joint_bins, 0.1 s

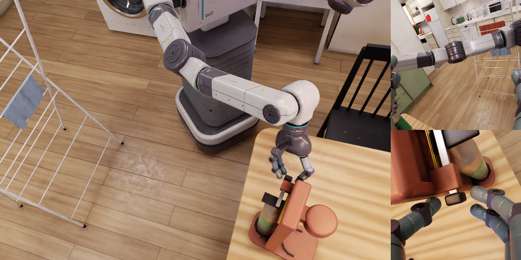R joints 99 13 -55 36 -140 90 -4, 835 -219 350, 43 -23 -87, -87 -35 -34, 33, tips 0 -26 146, 12 24 147, -12 24 147. L joints 63 34 -15 102 -51 81 -150, 441 117 598, -19 -98 -7, -89 20 -40, 126, tips 0 75 145, 12 -74 147, -12 -74 147. Torso joints 227. Camera 1017 -523 1174, -47 16 -87, 47 88 -9

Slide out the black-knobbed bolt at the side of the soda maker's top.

128 128 128 128 128 128 128 66 128 129 128 128 127 128 128 127 128 128 128 128 128 128 128 128 255 128 128 128 128 128 128 128 128 128 128
